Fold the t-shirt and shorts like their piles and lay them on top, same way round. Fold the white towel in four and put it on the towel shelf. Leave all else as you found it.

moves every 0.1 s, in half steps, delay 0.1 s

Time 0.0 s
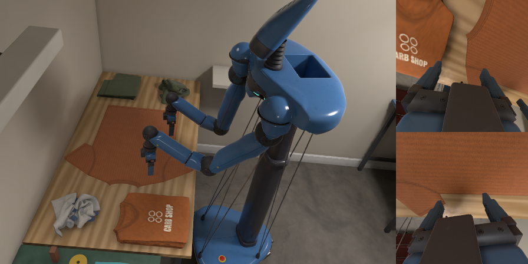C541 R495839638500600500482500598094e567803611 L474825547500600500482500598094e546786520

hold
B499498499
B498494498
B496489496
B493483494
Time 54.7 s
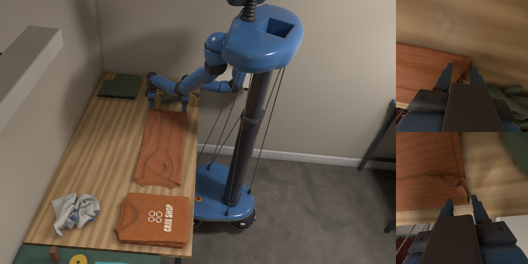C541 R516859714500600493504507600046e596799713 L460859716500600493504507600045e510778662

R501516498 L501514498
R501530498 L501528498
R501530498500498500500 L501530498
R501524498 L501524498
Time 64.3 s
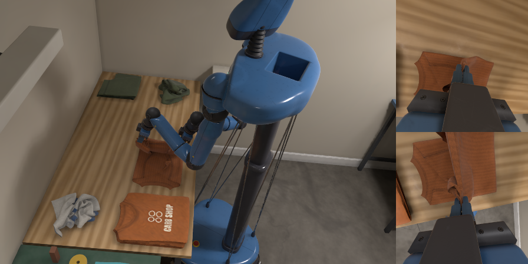C541 R511824591468594513506488599007e593799622 L455824593468594513506488599006e530797537

R502500501 L501500503
R502500505 L501500507 B499501501
R502498510500502500500 L501498512 B498502503
R501498512 L501498514500502500500 B498504504
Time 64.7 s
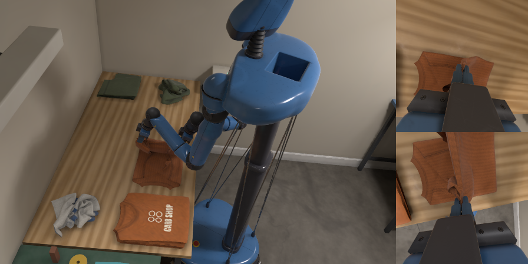C541 R511824591468594513506488599007e593799622 L455824593468594513506488599006e530797537

R501500514500502500500 L501500519 B497505505
R501500519500502500500 L501500523500504500500 B496506506
R501500523500504500500 L503500529 B496506507
R504498527 L503498533502504501500 B496508508
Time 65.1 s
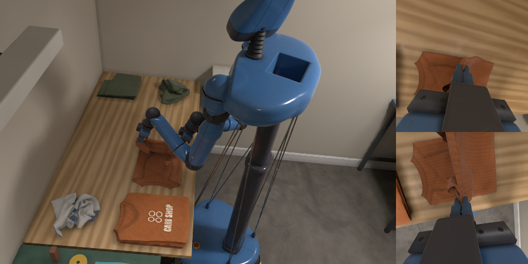C541 R511824591468594513506489599007e594799620 L455824593468594513506489599006e529797536

R504498531502504501500 L503498540 B495509510
R503500533502506501500 L503500542500504500500 B494509511
R502500535 L503498542500506500500 B493510511
R503498538500504500500 L505498546500506500500 B493511512
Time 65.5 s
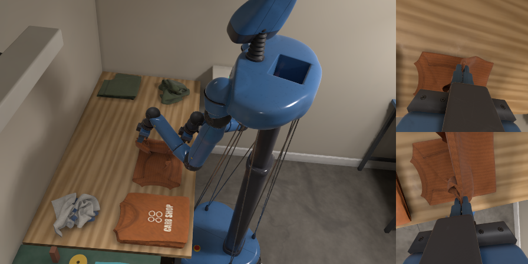C541 R511824591468594513506488599007e595799618 L455824594468594513506488599006e528795534

R504498539500506500500 L505498550 B492512513
R504500543500506500500 L503500554502504501500 B492512514
R505500546500506500500 L504500556502506501500 B492513514
R505498546502506501500 L506498557500508500500 B492513514
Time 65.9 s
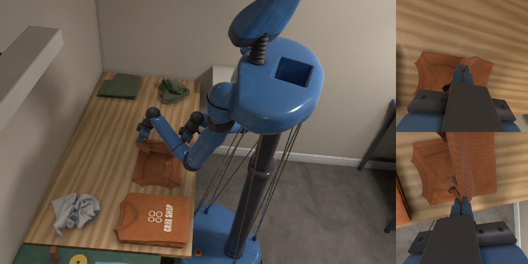C541 R511824591468594513506489599007e598798613 L455824594468594513506488599006e527793532

R504500548502506501500 L505498559500508500500 B491513514
R504500548500506500500 L505498559500506500500 B491513515
R504498548500508500500 L505498559500506500500 B491514516
R504498548502508501500 L505498559503506499500 B491514515
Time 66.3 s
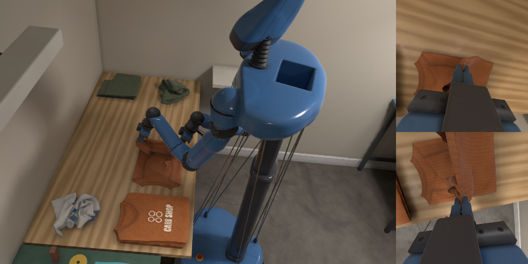C541 R511824592468594512506489599007e601798606 L455824594468594513506489599006e525790529

R505500546503506499500 L505500559503506499500 B491514515
R505500546501506498500 L505500559500506500500 B492514515
R504498548500506500500 L506498557500506500500 B492513515
R503498545502506501500 L504498556500506500500 B492512514
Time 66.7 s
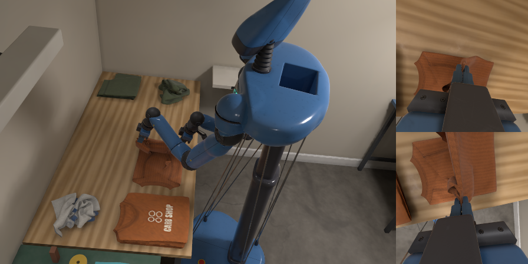C541 R511824591469594513506488599007e603797598 L455824594469594513506488599006e524786527

R504500543502506501500 L505500555500506500500 B492512513
R505500541500506500500 L504498552502506501500 B492512513
R504500539500506500500 L504498548502504501500 B493511513
R504498536 L503498545502504501500 B493511512
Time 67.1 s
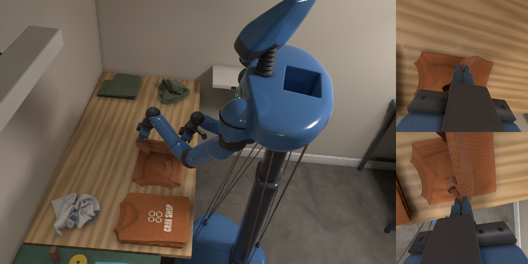C541 R511824591469594513507489599007e604797590 L455824594469594513507489599006e524781526

R503498533502504501500 L503500540500504500500 B494510510
R502500530 L503500538500504500500 B494509509
R503500529500504500500 L504498536500504500500 B495508509
R502500526500504500500 L504498531500504500500 B496507508
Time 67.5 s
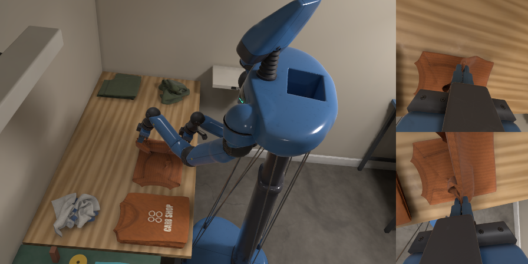C541 R511824591468594513506488599007e605797582 L455824593469594513506488599006e524775524

R502500522 L500498525 B497506506
R500500516500502500500 L500500521500502500500 B497505505
R501498512 L500500516 B497503504
R502498508 L502500510 B498502503
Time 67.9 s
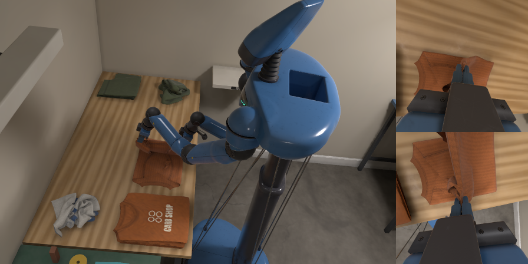C541 R511824591468594513506489599007e605797579 L455824594469594513506489599006e524773524

R503500506500502500500 L502498508
R501500503
hold
hold
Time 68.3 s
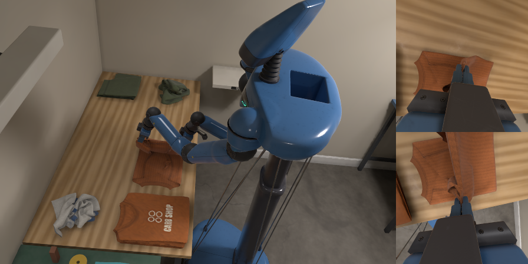C541 R511824591468594513507489599007e605797578 L455824594468594513506488599006e524772524

hold
hold
hold
hold
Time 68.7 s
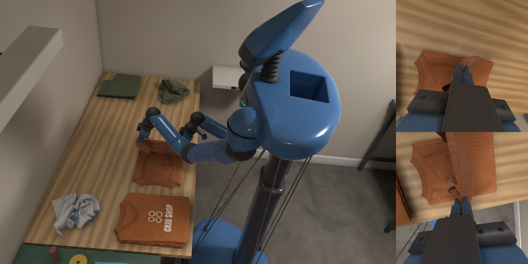C541 R511824591468594513507489599007e605797578 L455824594469594513506488599006e524772524

R500516482500500496500 L500516482500500496500
R498534465501500489500 L501534464501500489500
R498540461502500488500 L500540457502500488500
R498538461501500489500 L500540457501502489500
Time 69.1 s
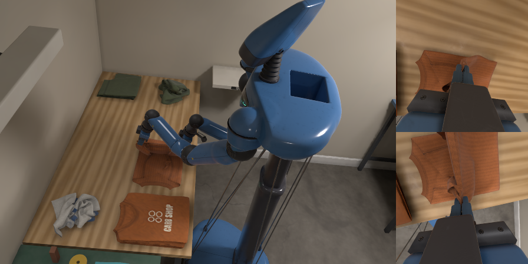C541 R511828587472595513506488599007e604797579 L456827590472595513506488599006e524774521

R500538462501500489500 L500538462501502489500
R501538464502500488500 L501538464502500488500
R501536469501500489500 L501538469502500488500
R500536470499500488500 L500538470501502489500
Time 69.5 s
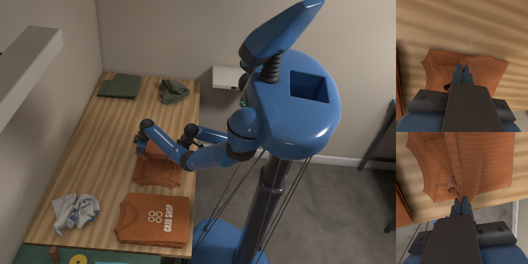C541 R511836579481597515505485599007e599798581 L455836581481597515505486599006e523777516

R499536472498500490500 L500536470500500491500
R499536472500502491500 L502536471500500491500
R501536473499500493500 L501536473501500494500
R500534475499500493500 L501536476501500494500
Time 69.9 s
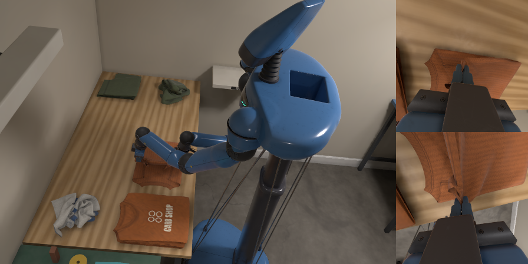C541 R511846572489598516505485599007e594798581 L455846574489598515505485599006e521778512

R501534478499500493500 L501534476500502491500
R501536478499500493500 L500532479499502493500
R500536479499502493500 L500534479499500493500
R501534480499502493500 L500536479499500493500
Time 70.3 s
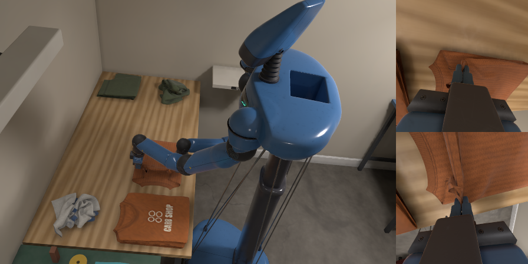C541 R511853567494599515504485599007e591799581 L456853570494599515505485599006e519777511

R500534482499500493500 L500534482502500492500
R501530485501500494500 L500530487501500494500
R502518492500500496500 L500518491
hold
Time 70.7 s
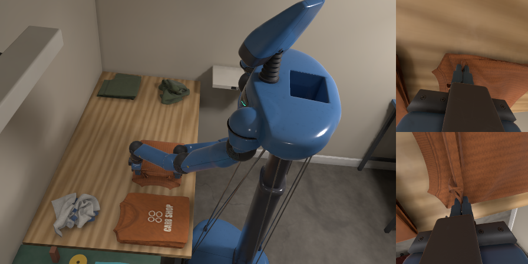C541 R511861563500599516504484599007e586799580 L455861565500599516504484599006e515774511

L500498500500500500500
hold
hold
L501500498
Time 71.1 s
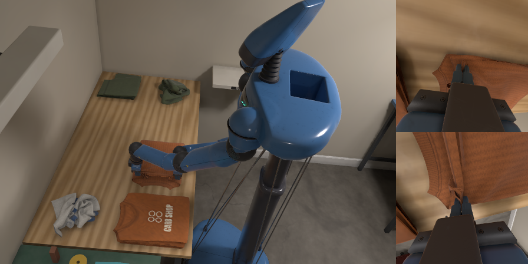C541 R511861563500599516504484599007e586799580 L455861565500599516504484599006e515774511

R501500498500500500513 L501500498500500500514
L500500500
hold
hold
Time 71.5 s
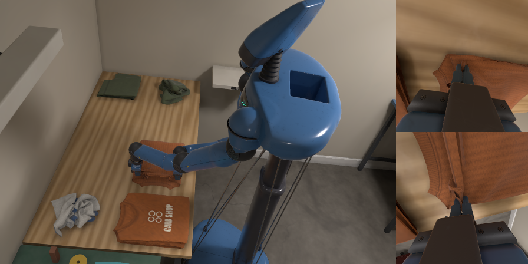C541 R511861563500599516504484599020e586799580 L455861565500599516504484599008e515774511

hold
hold
R499500497500500500521 L500500496500500500521
R498500492 L500500491498500499500
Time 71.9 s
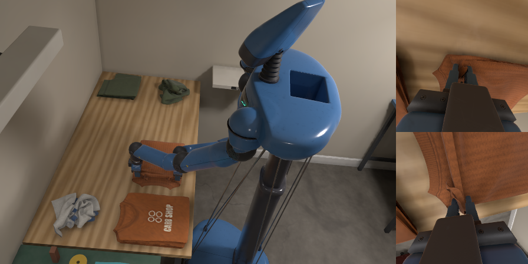C541 R511862563500599515504484599020e586799580 L455861565500599516504484599020e515774511

R499500486497500501528 L500502487498500499528
R500502482 L500502482498500499500
R500502482498500499500 L503502481
R500502484 L501502485
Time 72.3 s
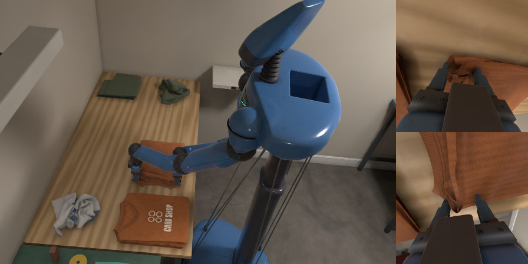C541 R511862560500599514504486599062e585799579 L455862562501599514504486599062e516776509

R500502487 L500502487499500502500
R498502487 L499502488
R498502492 L500502491
R500500496 L500500496
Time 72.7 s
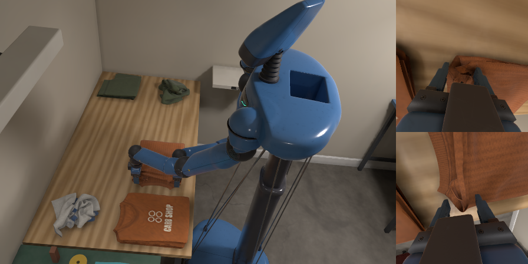C541 R510862557501599514504486599062e584799579 L456862559500599514504486599062e517778508

hold
hold
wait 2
R500500500 L500500500
R500506500 L500506500
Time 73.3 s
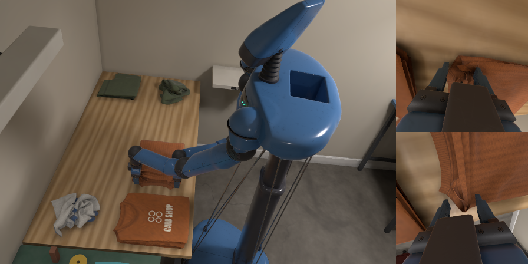C541 R510862557501599514504486599062e584799579 L456862559500599514504486599062e517778507

R499510502 L500510500
R499512502 L502512501
R500512500 L502512501
R500512500 L502512501
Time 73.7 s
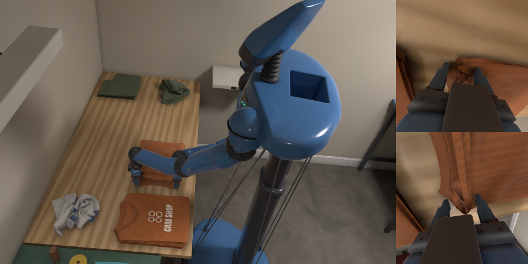C541 R510865557501599514504486599062e584799579 L456865559500599514504486599062e516777508

R500510500 L500510500
R502506501 L500506500
L500504500
hold
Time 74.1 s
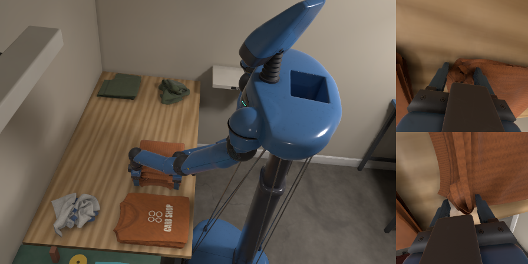C541 R510866557500599514504486599062e584799579 L456866559500599514504486599062e515776509

hold
R502506501500500500493 L500504500500500500493
hold
R502506501500500500490 L500506500500500500490
R500506504501500498492 L501506503
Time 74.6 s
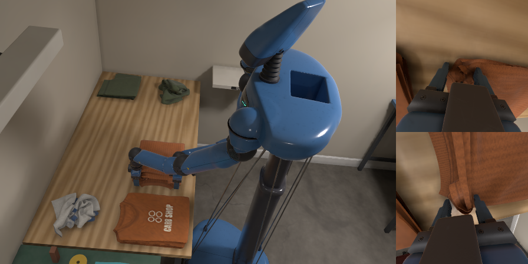C541 R510866557500599514504486599052e584799579 L456866559500599514504486599054e515776509

R501506507503500499490 L502506505501500498490
R501506507 L502506505503500499490
R501506507503500499492 L501506503503500499490
R502506508 L500506504503500499500
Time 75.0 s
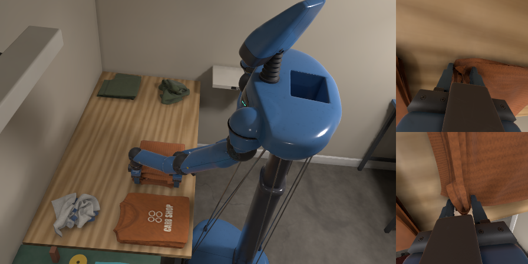C541 R510866558500599516504484599036e584799579 L456866561500599516504484599036e515775509

R501506507503500499492 L501506503503500499492
R500506509503500499500 L502506505503500499500
R501506507503500499492 L502508505503500499492
R502506508505500498500 L502508505504500500500
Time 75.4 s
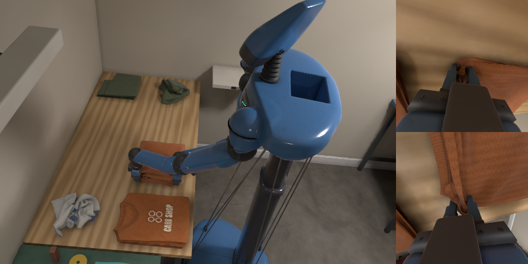C541 R510866559500598518504482598022e584799578 L456866562501598519504481598022e514775509

R502508508505500498491 L503508504504500500492
R502508510505500498500 L502508505504500500500
R502510510505500498492 L502510505504500497492
R502510510505500498492 L502510505504500497492
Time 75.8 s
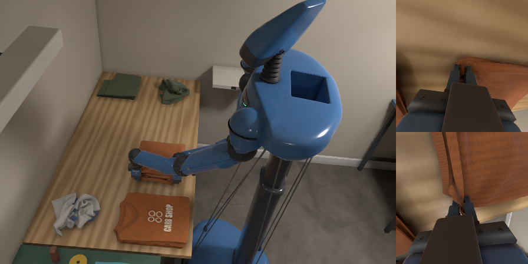C541 R510866561500597523504477597012e583799578 L456865563500597523504477597013e515776508

R503512511505500498494 L503512506505500498494
R505510512504500497494 L505512507503500499494
R507510513501500498495 L503512506500500500495
R505512512499500497495 L504512505500500500495
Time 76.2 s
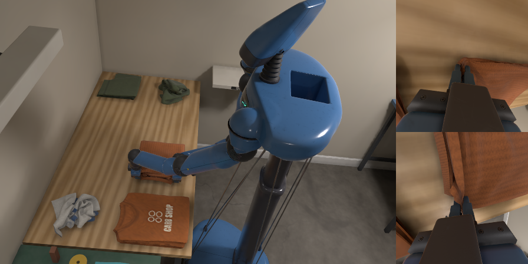C541 R510865562499597526504474597009e583799578 L455865565501596526504474596010e514775508

R504512509499500497495 L505512503498500499495
hold
hold
hold
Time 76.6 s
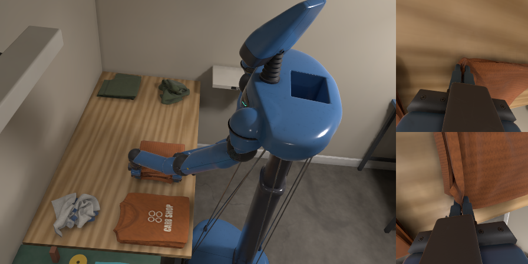C541 R510866562499597526504475597009e583799578 L455865565501597526504474596010e514775509

hold
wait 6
R505498507503500499500 L504498505500498500500
R506484510 L503484506502498501500
R503474511503500499500 L502474508504500502500
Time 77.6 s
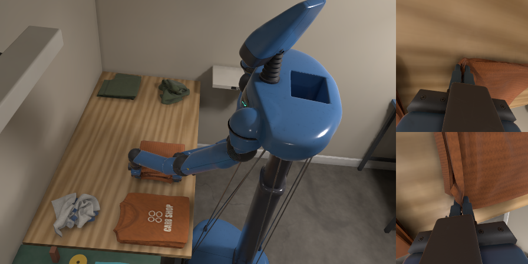C541 R510864563499596527504474596009e584799579 L456864565500596526504474596009e517778507

R502466510504500502500 L500468509504500502500
R502462508505498503500 L498462508503498504500
R502460508505498503500 L500460504504498505500
R499458511507496504500 L497456505507496504500
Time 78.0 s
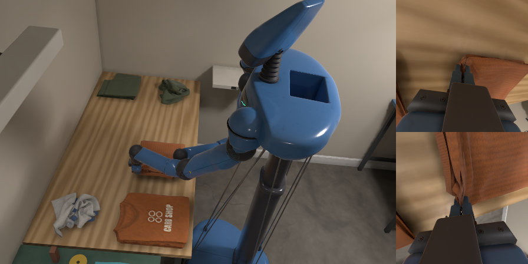C541 R510857565497596529504471596009e586799579 L456857567498596528504472596009e521781505

R498454512511492506500 L495454504511492506500
R497450514512490507500 L494450506512490507500
R495448518512490507500 L494448506512490507500
R494446520512490507500 L493446505512490507500
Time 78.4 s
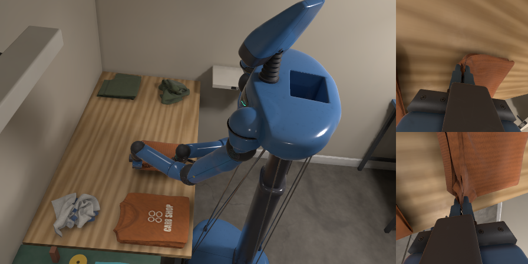C541 R510847567492594534500466594009e587799580 L455847568493594534500465594009e524784502

R493444521512490507500 L493444505512490507500
R493444521514490508500 L493444505512490507500
R491444520514490508500 L491444504512490507500
R490446519512490507500 L492446502512488507500
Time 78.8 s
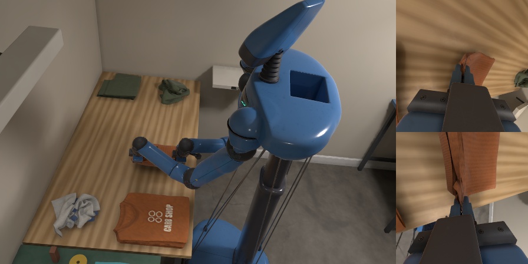C541 R508835572484590541495457590009e589799581 L453835569485589542495457590009e528787499

R491450518513490505500 L494450503510490507500
R496470512 L496470503506494506500
hold
R500500500
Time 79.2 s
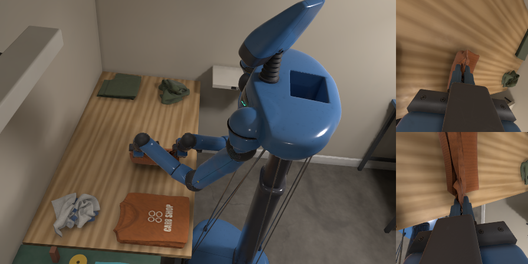C541 R507825576478585547491450586009e589799581 L452825570478586547491451586009e530788498

hold
hold
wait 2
R503500499
hold
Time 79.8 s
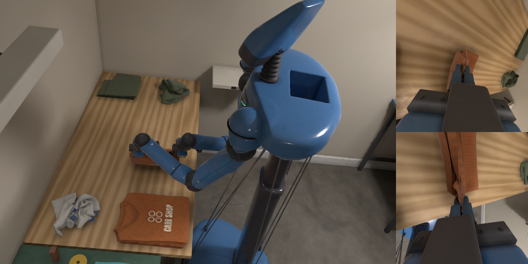C541 R507825575478585547491450586009e588799581 L452825570478586547491450586009e530788498

hold
hold
R496476507507490504500 L497478496508490502500
R490456515512480507500 L495456493513482505500
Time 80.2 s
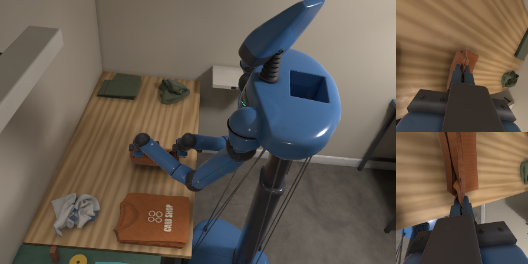C541 R506823576476584548489449585009e589799581 L452823570476584548489448585009e531789497

R488450518513478505500 L494448490512480507500
R486448518513480505500 L496450486512478507500
R483448518515480506500 L496452482513478505500
R482452520515480506500 L493452478513478505500
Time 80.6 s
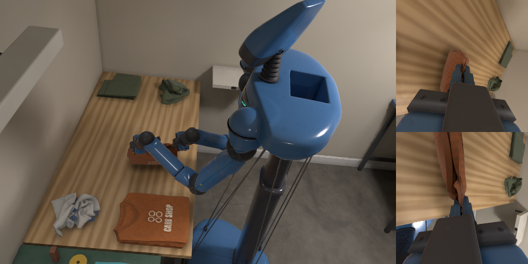C541 R503812580464578551478440577009e590799581 L451812567464578551479440577009e534791494

R482454517512478507500 L493454476513478505500
R481454515512478507500 L493454474512478507500
R481456515515480506500 L494456472512478507500
R482458513515480506500 L495458470513480505500
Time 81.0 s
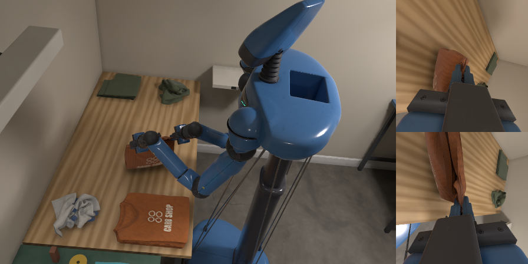C541 R499802584453572551469432567009e591799581 L449802561452571551469432567009e538793491

R482460508512478507500 L497462471513480505500
R482464504512478507500 L499466472512478507500
R481468501512480507500 L499468472511478506500
R481468501511480506500 L501468473509480505500
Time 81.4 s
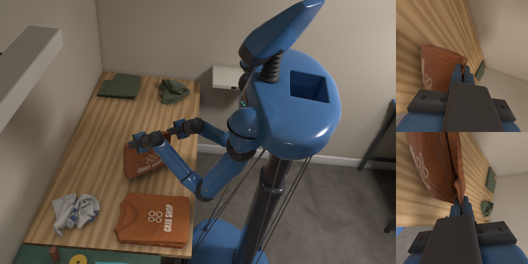C541 R494794585441564549463425555009e592798582 L449794554442565549463425555009e542795488

R480470499509480505500 L504470471509480505500
R481470497509480505500 L508472468509478505500
R482472495509480505500 L511472467509478505500
R481472492509480505500 L513474466507480504500
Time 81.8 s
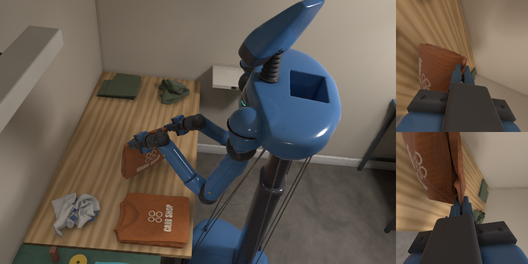C541 R490787585432560543458420544008e591799581 L450787547432560543458421543009e546796486

R481472492509480505500 L514474465507480504500
R481474492509480505500 L518474462509480505500
R481476490507478504500 L521474461509480505500
R480476487507480504500 L522478459509480505500
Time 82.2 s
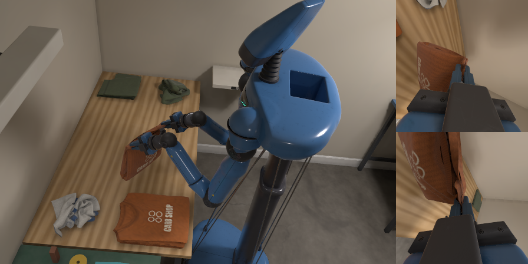C541 R486782583425555536455417533008e591799581 L454782540425556537455417534009e550797483

R479478484509480505500 L522480459509478505500
R480480482509480505500 L524480459509478505500
R480482482509480505500 L528482456507480504500
R479484480509480505500 L529484454507480504500
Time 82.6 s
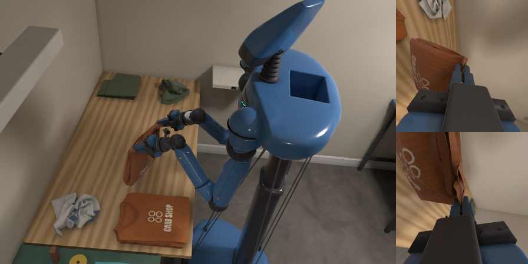C541 R481778579419551527453414521008e589799580 L459778531418551527453414521009e557798479

R480486478509480505500 L529486454509480505500
R480486478509480505500 L528488456507480504500
R488492484505488503500 L519492474505488503500
hold
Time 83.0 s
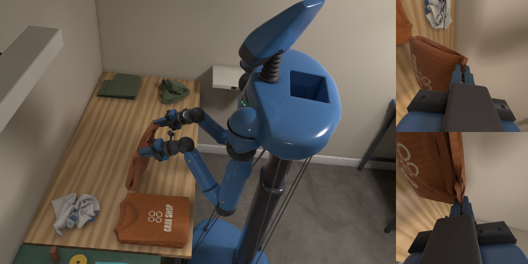C541 R477775575414547518454412509008e587799580 L465775521414547518454412509009e565799474

hold
hold
hold
R502498501
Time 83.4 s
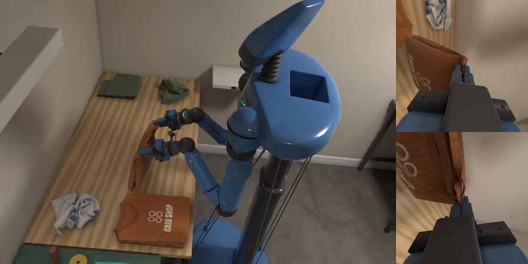C541 R476775575414547518454412509008e587799580 L465775521414547518454412509009e565799473

hold
hold
hold
hold
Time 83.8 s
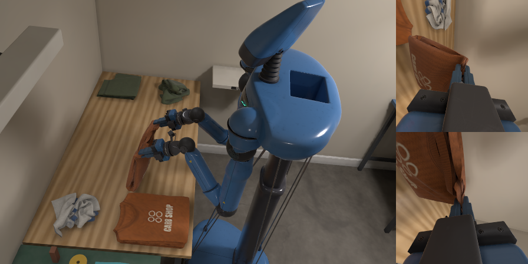C541 R477775575414547518454412509008e587799580 L465775521414547518454412509009e565799474

hold
hold
hold
hold
